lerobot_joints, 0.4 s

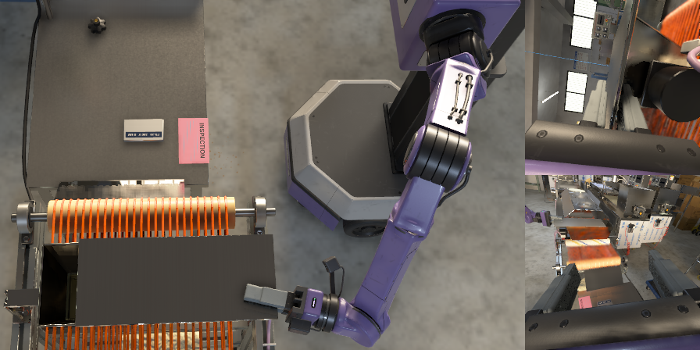R joints 140 67 53 105 8 -44 104, 541 -154 1193, 36 91 -18, 90 -29 33, 94. L joints 141 52 -47 81 -113 104 94, 473 643 960, 97 -26 0, 0 0 -100, 19. Torso joints 683. Camera 586 917 2195, -11 -38 -92, -99 6 9
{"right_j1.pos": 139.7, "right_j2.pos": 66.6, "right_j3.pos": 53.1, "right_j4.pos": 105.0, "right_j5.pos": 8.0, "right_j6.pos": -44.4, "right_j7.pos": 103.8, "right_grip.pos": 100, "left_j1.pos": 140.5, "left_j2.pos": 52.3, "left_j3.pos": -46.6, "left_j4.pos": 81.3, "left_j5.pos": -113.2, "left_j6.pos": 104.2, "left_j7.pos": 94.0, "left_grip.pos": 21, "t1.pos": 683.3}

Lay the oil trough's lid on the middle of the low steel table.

{"right_j1.pos": 139.8, "right_j2.pos": 66.6, "right_j3.pos": 53.0, "right_j4.pos": 105.1, "right_j5.pos": 8.0, "right_j6.pos": -44.4, "right_j7.pos": 103.9, "right_grip.pos": 100, "left_j1.pos": 142.0, "left_j2.pos": 51.6, "left_j3.pos": -47.6, "left_j4.pos": 81.9, "left_j5.pos": -113.2, "left_j6.pos": 105.2, "left_j7.pos": 93.9, "left_grip.pos": 0, "t1.pos": 683.4}
